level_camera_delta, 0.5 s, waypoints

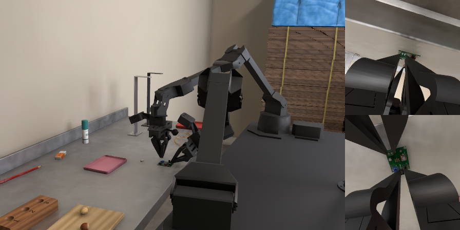R -29 380 1043, 0 100 -2, -28 -2 -96, 7. L 18 396 1040, -73 62 29, -35 3 -94, 9. Camera 417, 1 23 97, 100 -3 0

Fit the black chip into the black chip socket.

R501501494500501500496 L500500500500500500497
